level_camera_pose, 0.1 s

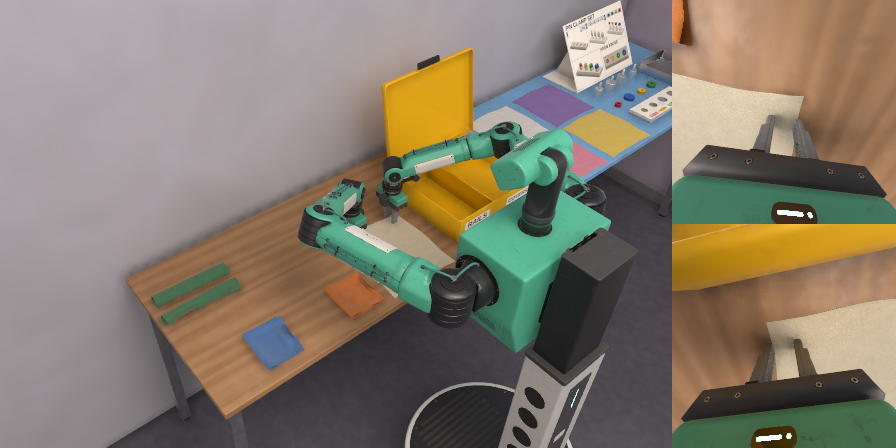R 171 1503 1688, 0 100 1, 61 1 -79, 29. L 30 1500 1579, 0 100 1, -61 -1 80, 28. Base. Camera 1519, -1 67 74, 100 1 0
R543876672500600501561501421029 L508875645500600501439499580028 B500500500

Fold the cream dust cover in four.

L507876645
